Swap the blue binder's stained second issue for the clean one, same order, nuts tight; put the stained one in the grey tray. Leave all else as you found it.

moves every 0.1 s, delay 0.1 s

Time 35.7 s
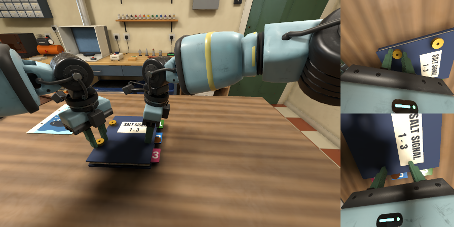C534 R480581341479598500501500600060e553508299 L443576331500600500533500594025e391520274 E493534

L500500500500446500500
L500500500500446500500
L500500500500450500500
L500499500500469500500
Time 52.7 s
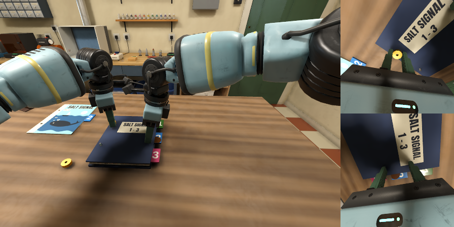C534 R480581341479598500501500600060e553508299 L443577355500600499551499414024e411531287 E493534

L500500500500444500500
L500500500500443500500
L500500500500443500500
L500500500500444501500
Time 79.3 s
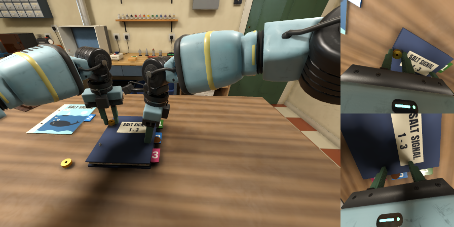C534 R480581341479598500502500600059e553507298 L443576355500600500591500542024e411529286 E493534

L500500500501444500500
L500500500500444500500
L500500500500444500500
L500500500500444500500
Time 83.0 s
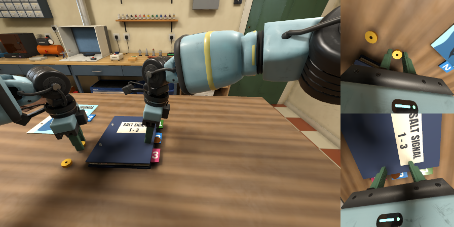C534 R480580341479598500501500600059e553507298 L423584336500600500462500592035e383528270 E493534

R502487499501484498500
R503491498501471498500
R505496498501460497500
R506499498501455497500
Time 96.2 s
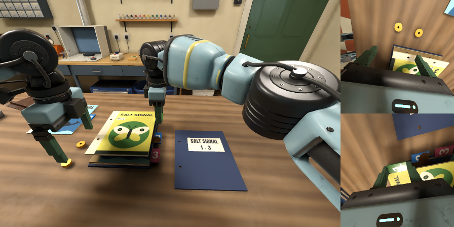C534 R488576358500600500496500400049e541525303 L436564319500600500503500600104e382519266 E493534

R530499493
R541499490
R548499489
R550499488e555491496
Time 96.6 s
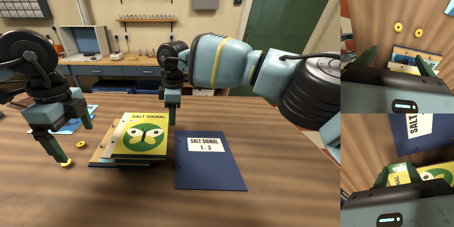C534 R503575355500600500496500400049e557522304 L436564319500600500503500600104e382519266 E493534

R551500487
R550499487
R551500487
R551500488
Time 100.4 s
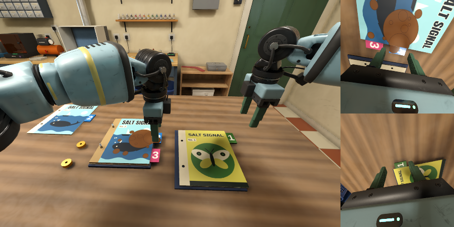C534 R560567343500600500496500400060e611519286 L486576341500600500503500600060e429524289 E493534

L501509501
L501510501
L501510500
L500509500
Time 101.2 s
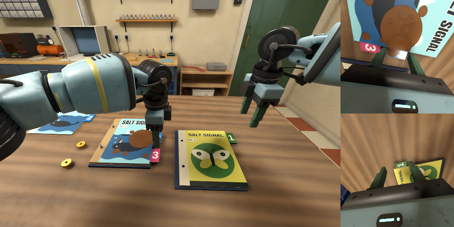C534 R560567343500600500496500400060e611519286 L486582342499600500503500600060e429527290 E493534

L500500500500499499460
L500500500500499499460
L500500500500500500460
L501500500500501500490
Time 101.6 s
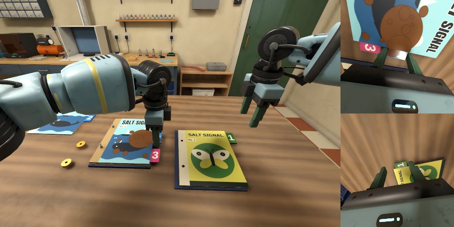C534 R560567343500600500496500400060e611519286 L486582342500600500502500600050e429527290 E493534

L500499500500500500490
L500498500500500500490
L500495500
L500492500
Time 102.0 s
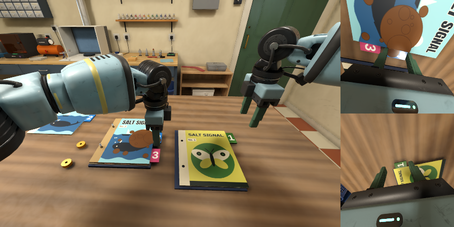C534 R560567343500600500496500400060e611519286 L486582342500600500502500600049e429527290 E493534

L500490500
L500489500
L500488500
L500486500
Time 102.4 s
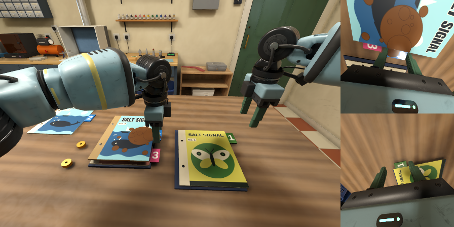C534 R560567343500600500496500400060e611519286 L486578342500600500502500600049e430525289 E493534

L500485500
L500486500500500501500
L500490500
L500494500
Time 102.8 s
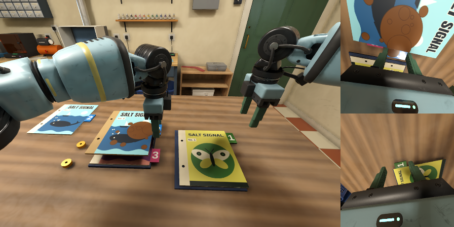C534 R560567343500600500496500400060e611519286 L486572342500600500502500600049e430523289 E493534

hold
hold
hold
B500501500
B500503500
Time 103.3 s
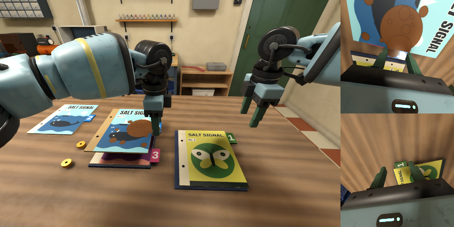C534 R560567343500600500496500400060e611519286 L486571342500600500502500600049e431522288 E493534

R500499500 L499500500 B501506500
B501509500
B502512500
B503515499
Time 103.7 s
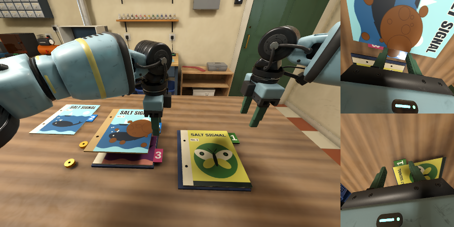C534 R560566343500600500496500400060e611519286 L486571342500600500502500600049e430522289 E493534

B503518499
B503520499
B504523500
R500500500 B504526499
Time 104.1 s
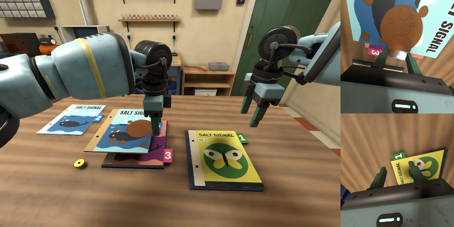C534 R560566343500600500496500400060e612519286 L486571342500600500502500600049e432522288 E493534

B505528499
B505530499
B505531499
B505533499
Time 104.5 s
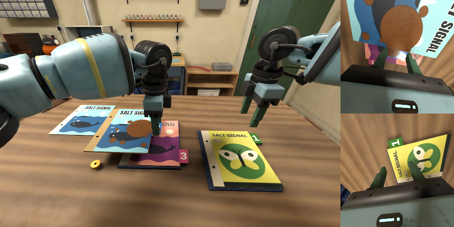C534 R560567343500600500496500400060e611519286 L486571342500600500502500600049e430522288 E493534

B506535499
B506537499
B506538499
B506538499
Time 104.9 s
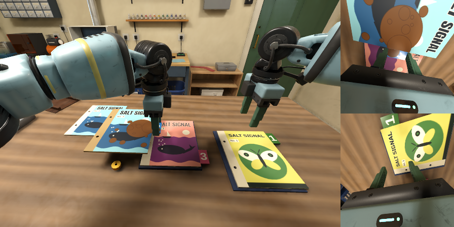C534 R560567343500600500496500400060e613519286 L486571342500600500502500600049e433522288 E493534

B507539499
B507539499
B507539498
B507540498
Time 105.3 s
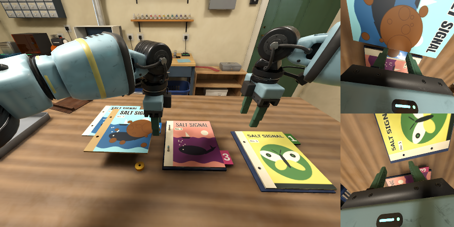C534 R560567343500600500496500400060e613519286 L486571342500600500502500600049e433522288 E493534

B506540499
B506539499
B506538499
B506536499
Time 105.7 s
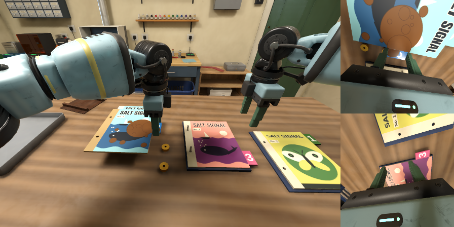C534 R560566343500600500496500400060e611519286 L486571342500600500502500600049e431522289 E493534

B506535499
B506534499
B506533499
B505531499
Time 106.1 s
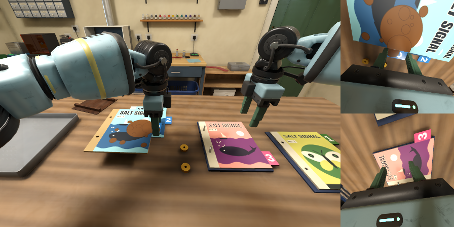C534 R560567343500600500496500400060e611519286 L486571342500600500502500600049e431522289 E493534

B504528499
B504526499
B504524499
B504522499
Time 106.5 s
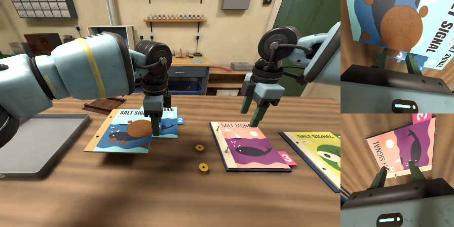C534 R560567343500600500496500400060e611519286 L486571342500600500502500600049e431522289 E493534

B503519500
B503516500
B502513500
B502510499
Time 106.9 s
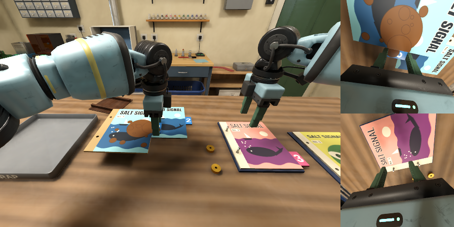C534 R560566343500600500496500400060e612519286 L486571342500600500502500600049e431522289 E493534

B501507500
hold
hold
hold
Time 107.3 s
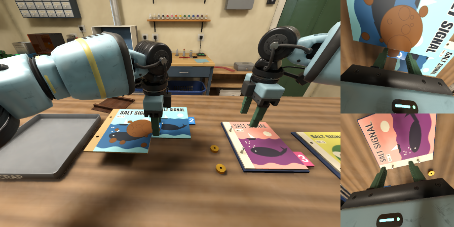C534 R560566343501600500496500400060e611519286 L486571342500600500502500600049e431522289 E493534

hold
hold
hold
E513499
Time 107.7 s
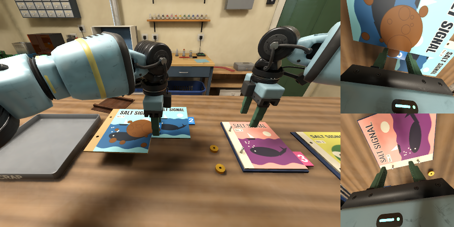C534 R560567343500600500496500400060e611519286 L486571342500600500502500600049e431522288 E493534

E540498
E575497
E606496
E624495
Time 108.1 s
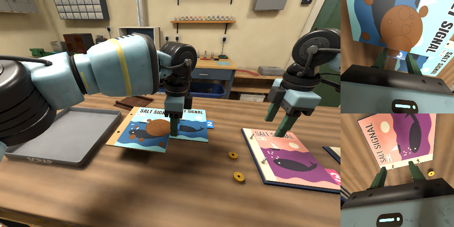C533 R580567329500600500477500403060e619519263 L507571342500600500521500598049e442522300 E504534

E627494
E612495
E583496
hold
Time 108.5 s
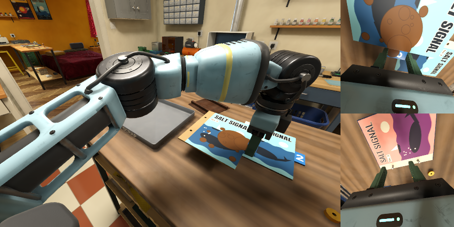C532 R619567270500600500429500430060e616519193 L563572319500600500570500571049e486523319 E536532

hold
hold
hold
hold
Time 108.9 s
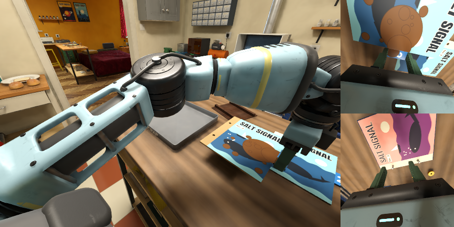C532 R621567261500600500424500435060e613519185 L569572314500600500575500566049e493523319 E540532

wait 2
R499501506 L495500505
R497503514 L488500512
R495505527 L478500522
R493507537 L470501530
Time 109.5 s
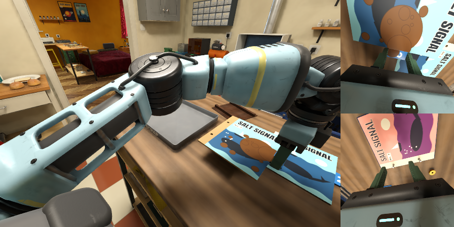C532 R621568264500600500424500435060e613519188 L567572317500600500575499566049e490523321 E540532

R492509544 L465501535
R491509547500499500500 L463501536
R491509548 L463501537
R492509547 L464501537
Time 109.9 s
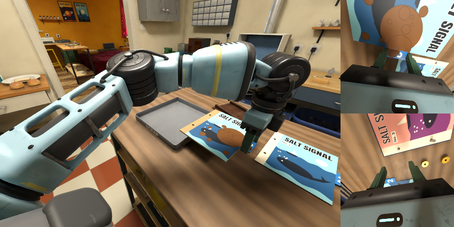C532 R618571282500600499424500434060e609520206 L553572331501600500575499566049e476523331 E540532

R492511545 L463501537
R493512541 L463501536
R495514530 L464501536
R497515520 L464501537
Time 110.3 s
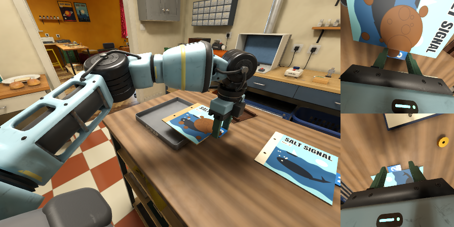C532 R614576301500600499425500434060e600524226 L537573347501600500575499566049e460525338 E540532

R499513509 L465500535e473501506
R500509503 L468500532e475501504
R500505500 L476500524e483502503
L485501515e490500501
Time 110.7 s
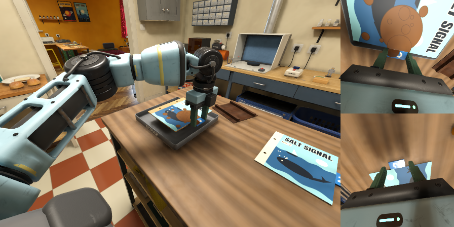C532 R614581306500600500425500434060e597528232 L522573362501600500575499566049e448526341 E540532

L493500508
hold
hold
hold
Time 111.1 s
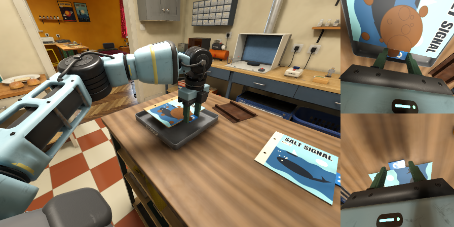C532 R613582306501600500425500434060e597528231 L518574366501600500575499566049e445526341 E540532

L500503500
L500507500
L500512501
L501515501
